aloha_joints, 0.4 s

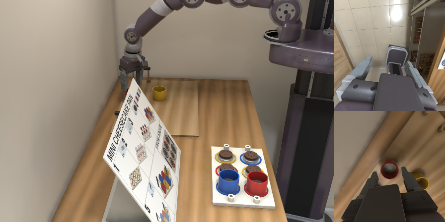R joints 83 72 10 50 -6 42 38, 116 -746 940, -6 -10 -99, -89 45 1, 68. L joints 4 27 14 105 0 34 -4, 441 211 1093, 0 0 -100, 0 -100 0, 94. Torso joints 862. Base. Camera 1437 -150 1594, -84 -28 -47, -32 95 0
[0.064, 0.471, 0.251, 1.833, 0.000, 0.587, -0.064, 1.00, 1.445, 1.264, 0.168, 0.881, -0.104, 0.735, 0.663, 0.72, 0.862, 0.000, 0.000, 0.000]

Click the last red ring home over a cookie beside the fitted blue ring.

[0.064, 0.471, 0.251, 1.833, 0.000, 0.588, -0.063, 1.00, 1.446, 1.274, 0.174, 0.879, -0.098, 0.714, 0.660, 0.72, 0.862, 0.000, 0.000, 0.000]
